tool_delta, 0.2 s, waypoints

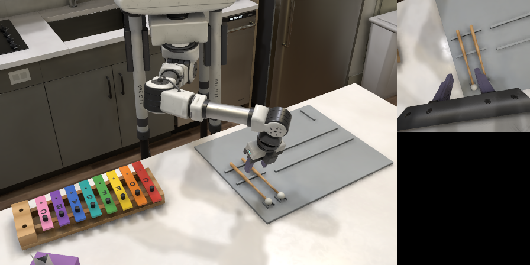R 176 914 1083, -17 94 29, 89 2 45, 50. Base. Camera 1041, 0 59 81, 100 0 0

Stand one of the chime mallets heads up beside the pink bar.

R499510499502501494500 B500500500
